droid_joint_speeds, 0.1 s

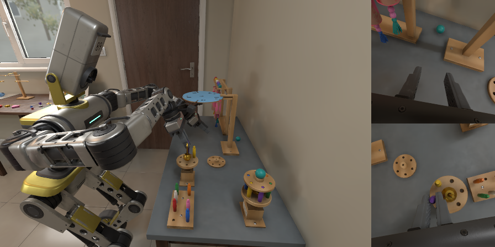R joints 102 15 -86 98 -103 92 83, 474 2 152, 42 -1 -91, -2 -100 0, 11. L joints 86 62 -91 111 -135 64 68, 558 289 78, 72 9 -69, 13 -99 0, 42. Torso joints 237. Base. Camera 527 -586 513, -9 90 -42, 100 9 -1

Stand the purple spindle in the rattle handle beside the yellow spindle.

[-0.05, 0.00, -0.04, 0.03, -0.06, -0.04, 0.03, 1.00, 0.00, 0.00, 0.00, 0.00, 0.00, 0.00, 0.00, 0.62, 0.000, 0.000, 0.000, 0.00]
